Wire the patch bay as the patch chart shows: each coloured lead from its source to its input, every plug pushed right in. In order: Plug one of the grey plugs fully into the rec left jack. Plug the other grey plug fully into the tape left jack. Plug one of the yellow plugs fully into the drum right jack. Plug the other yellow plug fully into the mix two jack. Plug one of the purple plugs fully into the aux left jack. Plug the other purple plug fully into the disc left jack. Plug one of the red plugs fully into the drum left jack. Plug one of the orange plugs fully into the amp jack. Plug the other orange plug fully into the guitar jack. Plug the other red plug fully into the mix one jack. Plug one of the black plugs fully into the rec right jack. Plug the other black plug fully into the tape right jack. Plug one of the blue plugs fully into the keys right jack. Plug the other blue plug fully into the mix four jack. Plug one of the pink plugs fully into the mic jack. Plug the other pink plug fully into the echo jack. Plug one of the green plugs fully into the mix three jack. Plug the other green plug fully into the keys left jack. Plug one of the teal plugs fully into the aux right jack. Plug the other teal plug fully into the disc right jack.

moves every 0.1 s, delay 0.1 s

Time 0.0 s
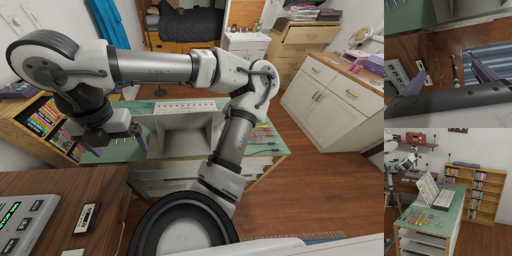C548 R451577297500600500599500511110e534541320

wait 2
B499498501
B499496503
B498494504
B498492505
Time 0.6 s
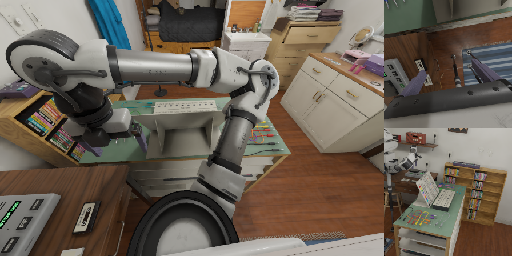C548 R450577297500600500599500511110e534541320

B497490506
B497488508
B496486509
B495484511
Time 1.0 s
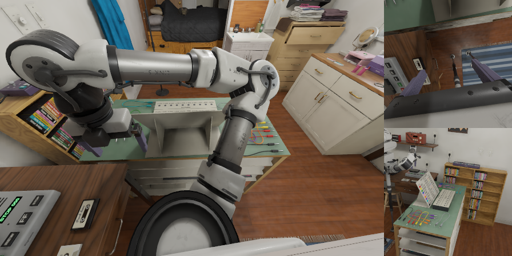C548 R450577297500600500599500511110e534541320

B495482512
B495480513
B494478513
B493476515
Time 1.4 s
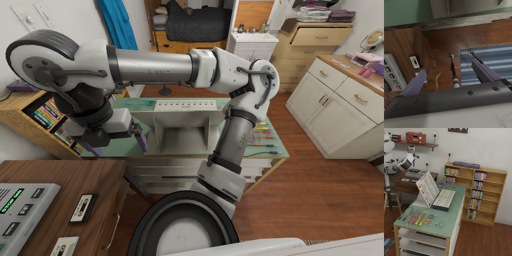C548 R451577297500600500599500511110e534541320

B493475516
B493473518
B492471518
B491470519
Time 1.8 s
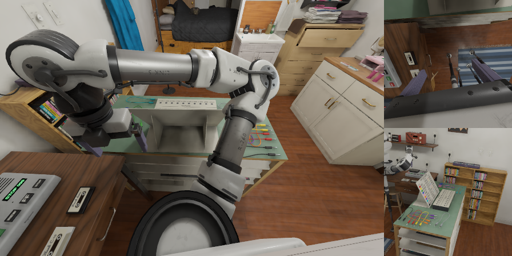C548 R451577297500600500599500511110e534541320

B491468520
B491467522
B491465523
B490464523
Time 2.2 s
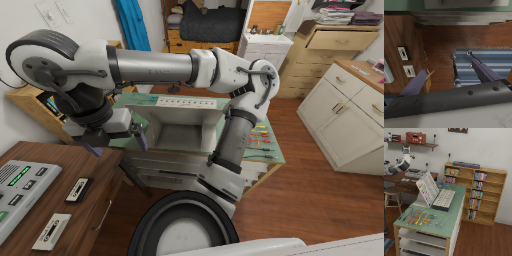C548 R450577297500600500599500511110e534541320

B490462524
B490461525
B489460526
B489459526
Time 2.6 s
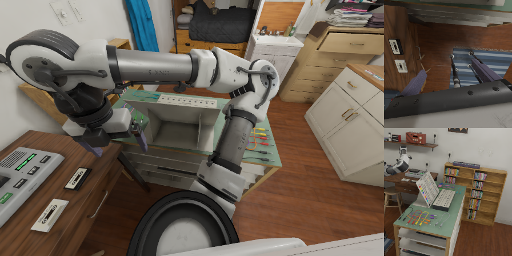C548 R450577297500600500599500511110e534541320

B489458527
B489457528
B488456529
B488455529
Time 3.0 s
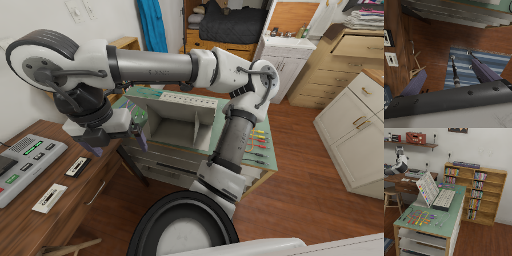C548 R450577297500600500599500511110e533541320

B488454529
B488454529
B487453530
B487453530
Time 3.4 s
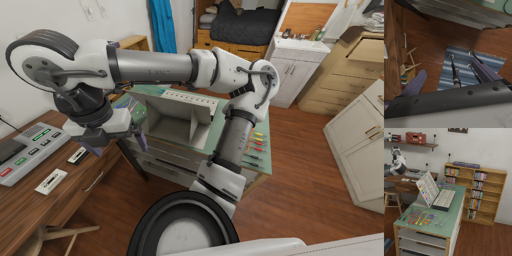C548 R450577297500600500599500511110e533541320

B487452531
B488452531
B488452531
B487452531
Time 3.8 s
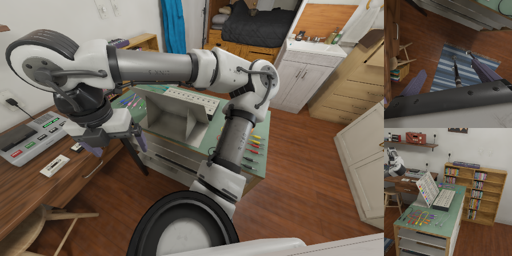C548 R450577297500600500599500511110e534541320

B487451531
B487451531
B488452531
B487452531
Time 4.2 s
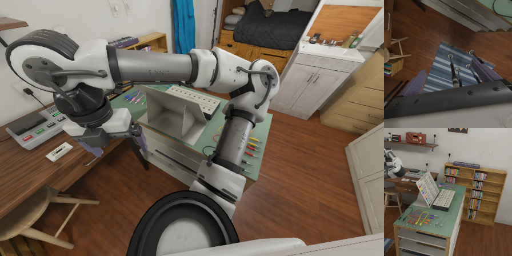C548 R450577297500600500599500511110e533541320

B487452531
B487452530
B488453530
B488454530
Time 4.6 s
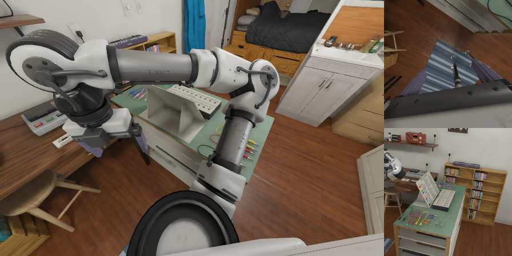C548 R450577297500600500599500511110e533541320

B488455530
B488455529
B488456528
B489456527
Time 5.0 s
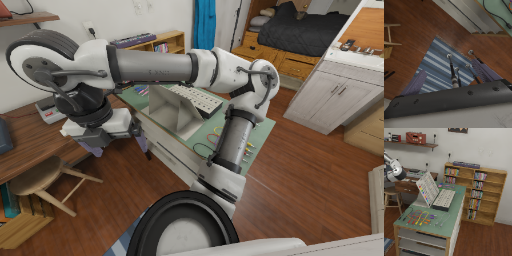C548 R450577297500600500599500511110e533541320

B489457527
B489459527
B489460526
B489461525
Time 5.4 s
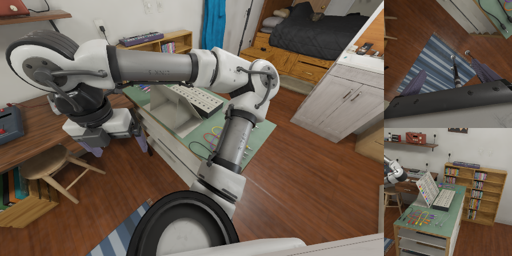C548 R451577297500600500599500511110e534541320

B490462524
B490464523
B491465523
B491466522
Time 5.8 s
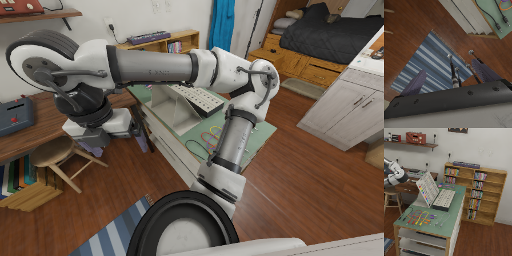C548 R450577297500600500599500511110e533541320

B491468521
B491470519
B492471518
B493472518
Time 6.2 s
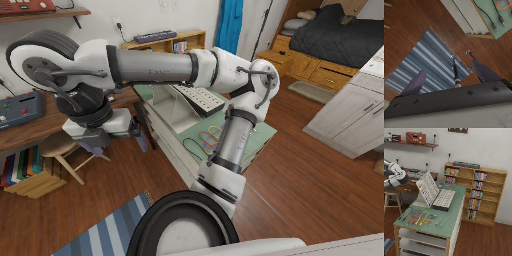C548 R451577297500600500599500511110e534541320

B493474517
B493476515
B494478514
B495480513
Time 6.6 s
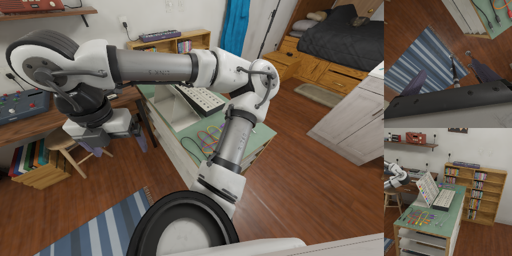C548 R451577297500600500599500511110e534541320

B495482512
B495484510
B496486509
B496488508
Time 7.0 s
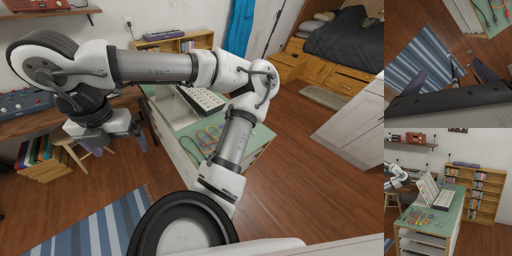C548 R450577297500600500599500511110e534541320

B497490507
B498491506
B498493504
B498495503
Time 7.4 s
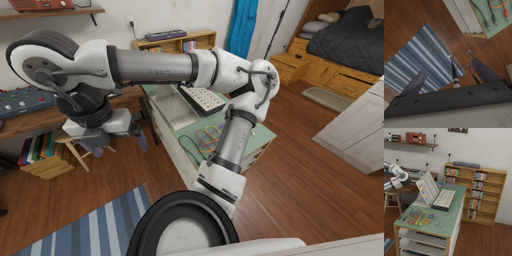C548 R450577297500600500599500511110e534541320

hold
hold
hold
hold
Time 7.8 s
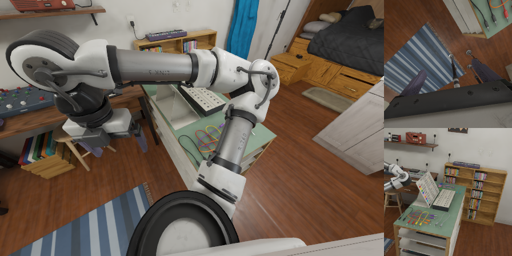C548 R450577297500600500599500511110e534541320

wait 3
B500498501
B500495502
B499493504
B499492504
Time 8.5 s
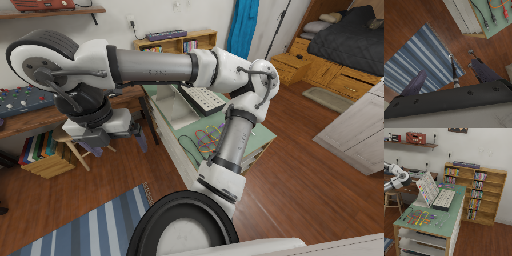C548 R451577297500600500599500511110e535541320

B499491505
B499489506
B499487507
B499485508
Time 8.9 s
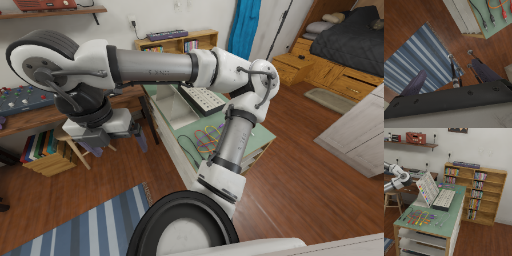C548 R451577297500600500599500511110e534541320

B498484509
B498482509
B498480510
B498479511
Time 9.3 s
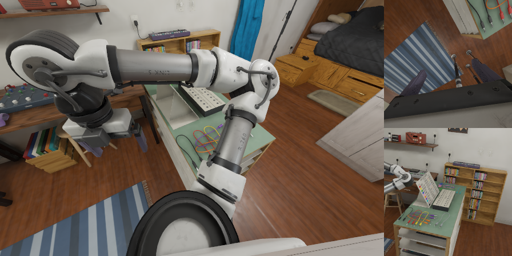C548 R451577297500600500599500511110e534541320

B498477512
B498476513
B498474514
B498473515
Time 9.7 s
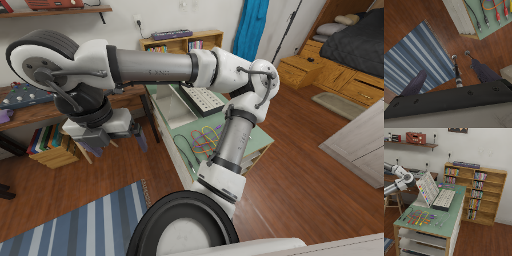C548 R451577297500600500599500511110e534541320

B497471515
B497470516
B497468516
B498467517
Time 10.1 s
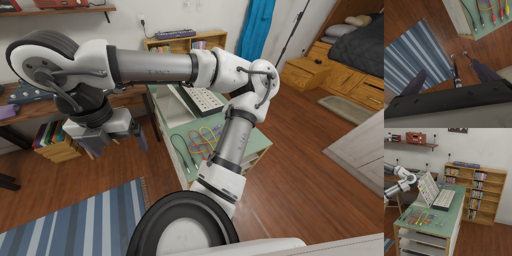C548 R450577297500600500599500511110e534541320

B497466518
B497464519
B497463520
B497462520
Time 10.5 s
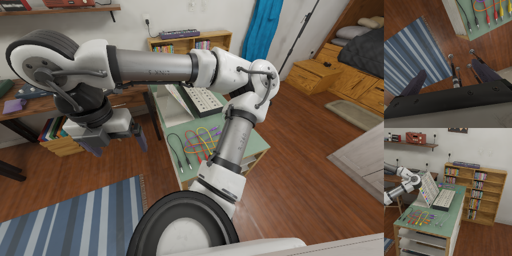C548 R451577297500600500599500511110e534541320

B497461520
B497460521
B497459522
B496458522
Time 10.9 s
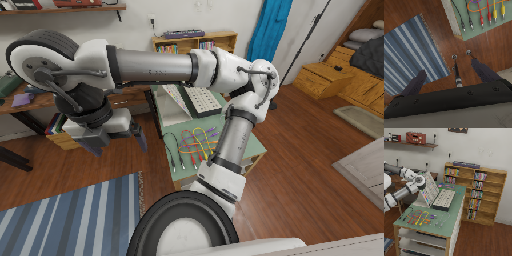C548 R450577297500600500599500511110e534541320

B496458522
B496457523
B497456523
B497455524
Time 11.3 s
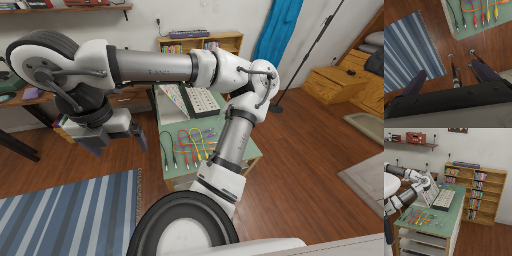C548 R450577297500600500599500511110e534541320

B497454524
B496453525
B496453524
B496453525
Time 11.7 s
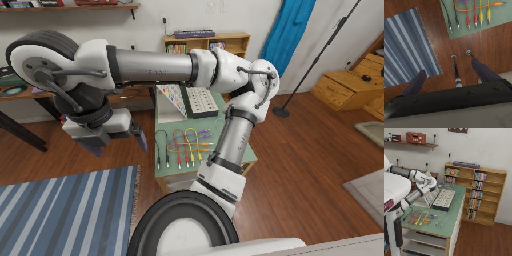C548 R450577297500600500599500511110e536541320

B496453525
B496452525
B496452525
B497452526
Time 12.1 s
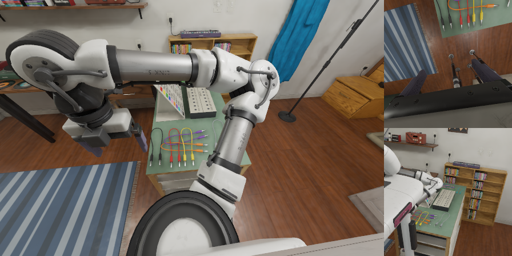C548 R451577297500600500599500511110e534541320

B497452526
B496451525
B496451525
B496452525
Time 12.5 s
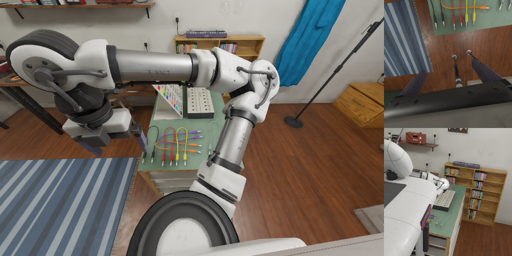C548 R451577297500600500599500511110e534541320

B496452526
B496452526
B496452525
B497453524
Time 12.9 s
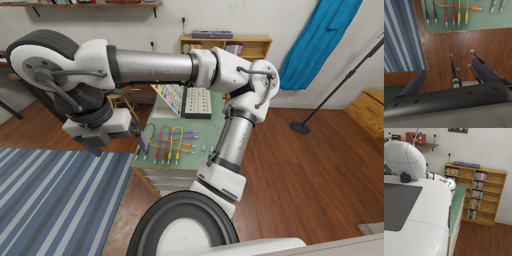C548 R450577297500600500599500511110e536541320

B497453525
B496453525
B496454524
B496455524
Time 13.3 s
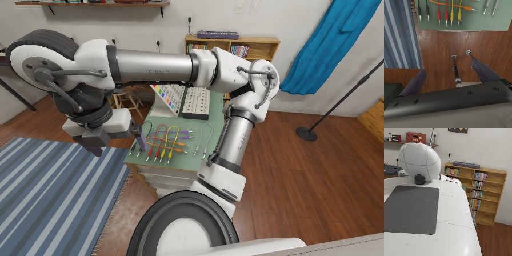C548 R450577297500600500599500511110e536541320

B497455524
B497456523
B497457522
B496458522
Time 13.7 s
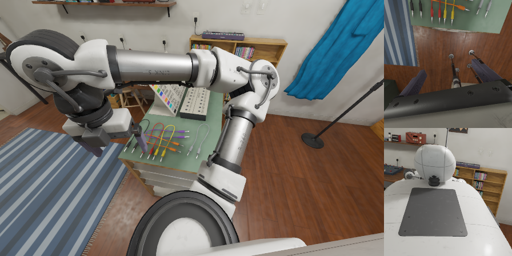C548 R450577297500600500599500511110e535541320

B496458522
B496459522
B497460521
B497462520
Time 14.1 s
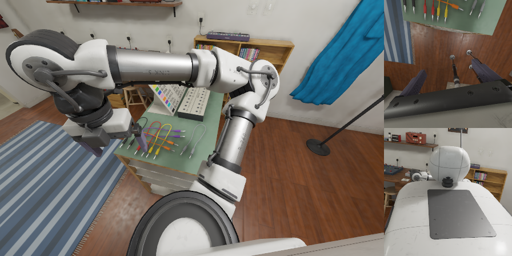C548 R450577297500600500599500511110e535541320

B497463520
B497464519
B497464519
B497466518
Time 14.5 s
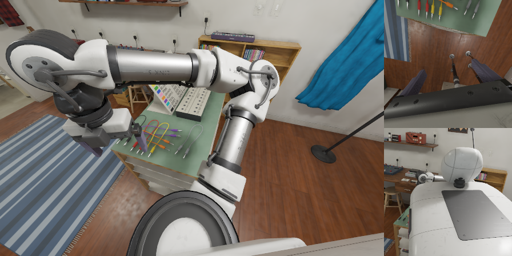C548 R450577297500600500599500511110e535541320

B497467517
B498469516
B498470516
B498472515
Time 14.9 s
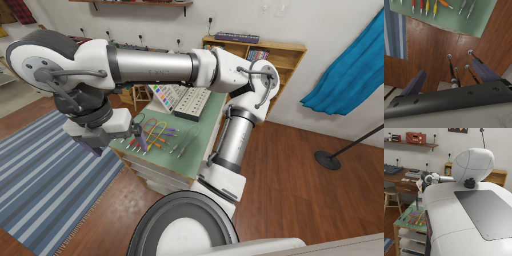C548 R450577297500600500599500511110e534541320

B497473514
B497475513
B498476513
B498478512
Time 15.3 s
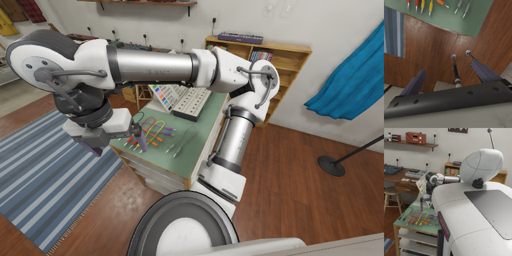C548 R450577297500600500599500511110e535541320

B498479511
B498481510
B499482509
B499484508
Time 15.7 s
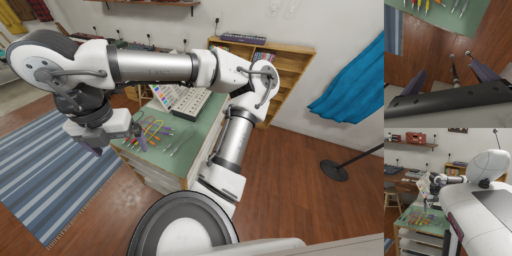C548 R450577297500600500599500511110e534541320

B499486507
B498488507
B499489506
B499491505
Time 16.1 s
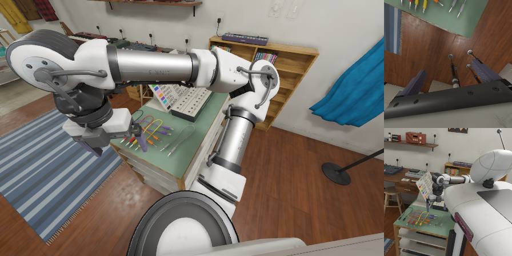C548 R450577297500600500599500511110e534541320

B499493504
B499495503
B500496502
hold
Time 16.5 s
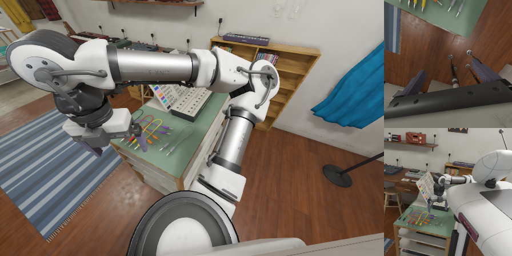C548 R450577297500600500599500511110e534541320

hold
hold
hold
hold
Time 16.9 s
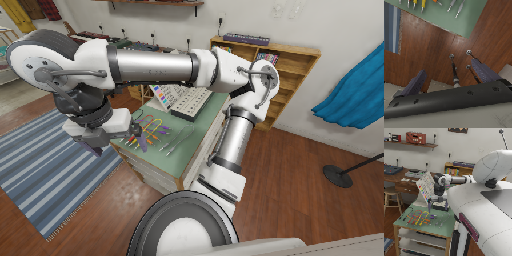C548 R451577297500600500599500511110e534541320

hold
B500498503
B501494507
B501490512
B502487516
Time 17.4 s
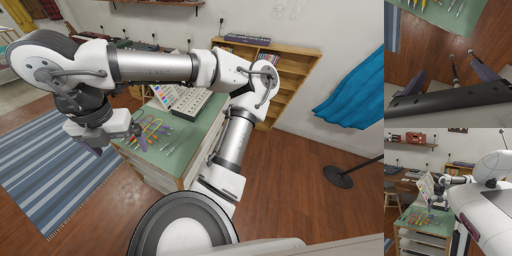C548 R451577297500600500599500511110e534541320

B502483521
B503479525
B504476529
B505473533
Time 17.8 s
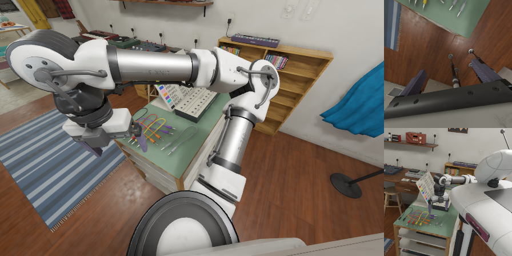C548 R451577297500600500599500511110e534541320

B505470537
B505467541
B505465544
B506462546
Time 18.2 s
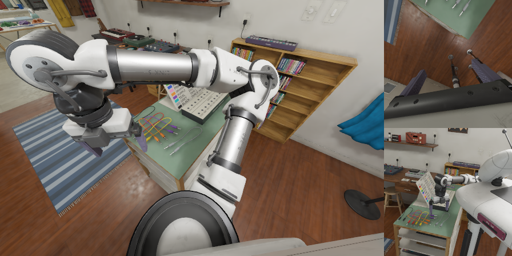C548 R450577297500600500599500511110e534541321

B507460548
B507458551
B507457553
B508456555
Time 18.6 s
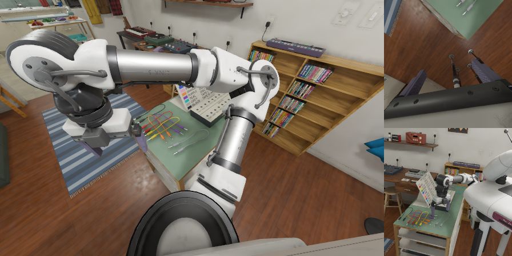C548 R450577297500600500599500511110e534541320

B508455555
B508455556
B508455556
B508455556
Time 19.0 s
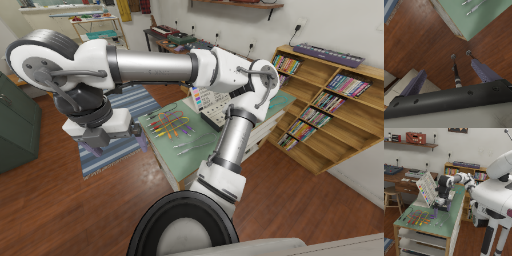C548 R450577297500600500599500511110e534541320

B508455555
B508455554
B507457553
B507458552
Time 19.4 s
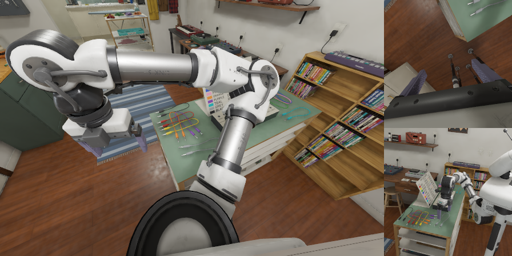C548 R450577297500600500599500511110e534541321

B507460549
B507462546
B506465544
B505467541
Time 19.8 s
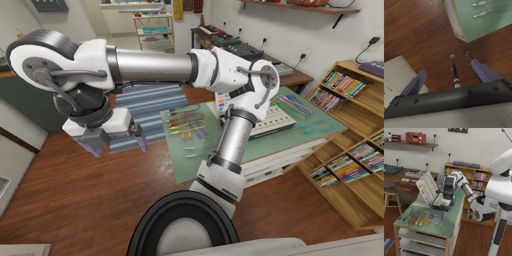C548 R450577297500600500599500511110e534541320

B504470537
B504473533
B504476530
B503479526
